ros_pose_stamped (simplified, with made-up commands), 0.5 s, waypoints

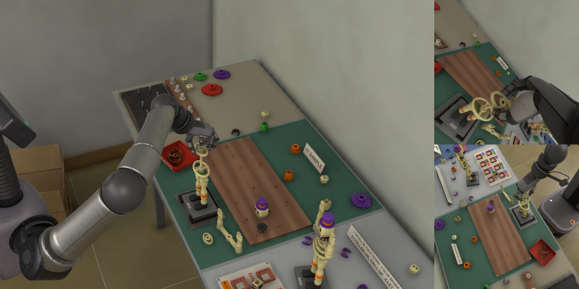R 554 -60 227, 1 0 -100, 98 -20 1, 29, tips 13 19 104, 20 61 105, 5 61 105, -9 35 48. Base. Camera -61 -1037 1245, 43 62 -66, 83 -56 1
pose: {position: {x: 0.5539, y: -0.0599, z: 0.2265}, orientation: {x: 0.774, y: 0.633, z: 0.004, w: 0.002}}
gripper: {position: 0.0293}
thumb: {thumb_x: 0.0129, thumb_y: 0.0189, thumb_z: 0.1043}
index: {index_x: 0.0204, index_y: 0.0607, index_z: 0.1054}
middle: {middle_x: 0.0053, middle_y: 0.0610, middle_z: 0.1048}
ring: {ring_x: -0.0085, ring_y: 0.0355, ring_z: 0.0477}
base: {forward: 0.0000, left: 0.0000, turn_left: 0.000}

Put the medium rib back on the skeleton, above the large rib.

pose: {position: {x: 0.5530, y: -0.0601, z: 0.1791}, orientation: {x: 0.769, y: 0.640, z: 0.000, w: 0.002}}
gripper: {position: 0.0148}
thumb: {thumb_x: 0.0135, thumb_y: 0.0313, thumb_z: 0.1017}
index: {index_x: 0.0191, index_y: 0.0545, index_z: 0.1043}
middle: {middle_x: 0.0051, middle_y: 0.0542, middle_z: 0.1030}
ring: {ring_x: -0.0085, ring_y: 0.0342, ring_z: 0.0489}
base: {forward: 0.0000, left: 0.0006, turn_left: 0.000}
